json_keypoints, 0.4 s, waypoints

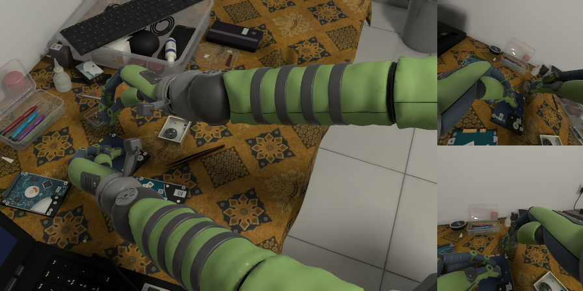R 933 16 798, 54 19 -82, 72 -61 33, 0, tips 15 38 146, 23 47 143, 7 53 144. L 915 59 759, 23 -79 -57, -95 -30 4, 0, tips 15 -32 146, 20 -51 144, 0 -33 81. Camera 531 489 1453, 24 -58 -78, -92 -38 0
{"right": {"points": [868.3, -6.6, 897.2, 925.3, 22.4, 795.2, 939.8, 10.3, 801.8], "thumb": [14.8, 37.7, 145.8], "index": [22.7, 46.6, 143.4], "middle": [6.7, 53.1, 144.2]}, "left": {"points": [887.1, 154.1, 827.2, 905.0, 56.4, 759.2, 924.1, 62.4, 758.5], "thumb": [14.8, -31.7, 146.1], "index": [20.4, -50.7, 143.6], "middle": [0.2, -32.6, 81.1]}}

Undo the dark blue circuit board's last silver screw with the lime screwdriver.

{"right": {"points": [876.0, -23.6, 894.4, 923.3, 17.6, 791.6, 941.1, 10.1, 798.9], "thumb": [15.8, 56.6, 143.2], "index": [20.9, 40.8, 140.8], "middle": [5.2, 37.7, 136.6]}, "left": {"points": [886.5, 153.7, 824.7, 904.4, 56.3, 756.2, 923.4, 62.4, 755.5], "thumb": [12.0, -31.6, 145.1], "index": [20.4, -50.3, 143.8], "middle": [0.2, -33.5, 81.4]}}
